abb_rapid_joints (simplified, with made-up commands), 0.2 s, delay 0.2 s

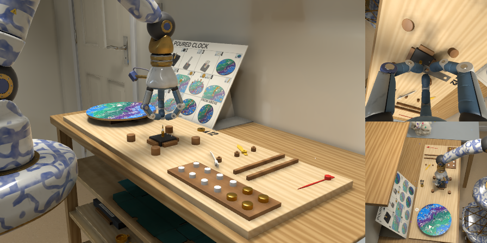R joints -18 24 -20 111 11 48 -8, 482 13 81, 0 0 -100, 100 -1 0, 17, tips 0 -15 132, 16 8 133, -16 8 133. Torso joints 490. Base. Camera -53 -805 355, 57 77 -28, 80 -60 -1
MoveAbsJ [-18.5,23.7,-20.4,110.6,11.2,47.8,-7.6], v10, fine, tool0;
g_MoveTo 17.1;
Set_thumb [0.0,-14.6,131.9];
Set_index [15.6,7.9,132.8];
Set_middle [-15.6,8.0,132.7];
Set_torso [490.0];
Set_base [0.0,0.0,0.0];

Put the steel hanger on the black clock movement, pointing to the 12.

MoveAbsJ [-17.0,23.1,-20.8,113.1,11.0,46.3,-9.5], v50, fine, tool0;
g_MoveTo 2.2;
Set_thumb [0.0,-13.1,131.2];
Set_index [9.6,6.0,128.8];
Set_middle [-9.7,6.2,129.6];
